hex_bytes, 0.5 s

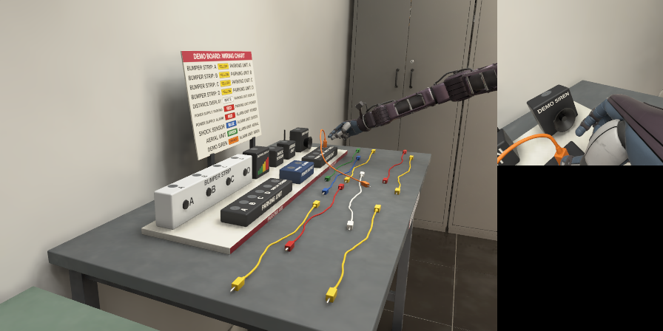R 316 306 1566, -82 57 -7, -7 2 100, 17, tips 13 18 105, 13 59 105, 6 36 59, -9 34 52, -19 33 47. Base. Camera 396, 0 26 97, 100 1 0

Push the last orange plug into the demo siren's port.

91256D6B59BD6CF6CCCD580080080080080080080080281A8017F58308077F381F800800800
